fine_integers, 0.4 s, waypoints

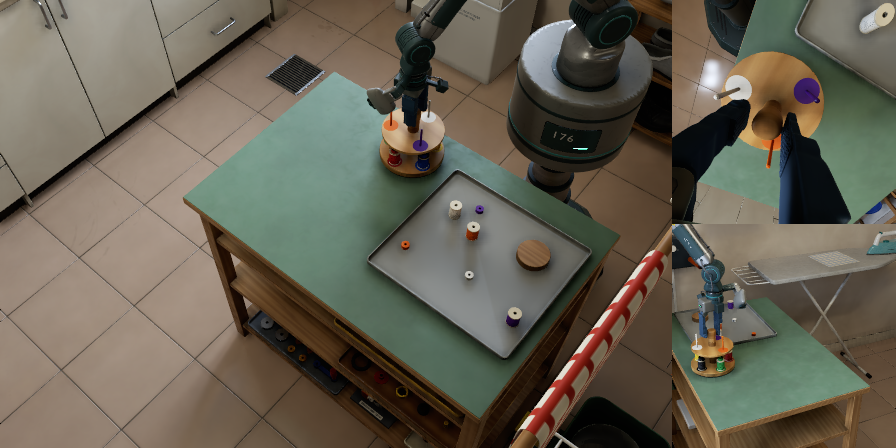R 290 -412 974, 0 1 -100, 97 -26 -1, 43. Base. Camera 1568 -211 2331, -55 -18 -81, -26 96 -4
28953,-41228,97369,-24886,-19038,-11,4267,0,0,0

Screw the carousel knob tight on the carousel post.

28603,-39635,97463,-13924,-28118,-76,4267,6,-2,0
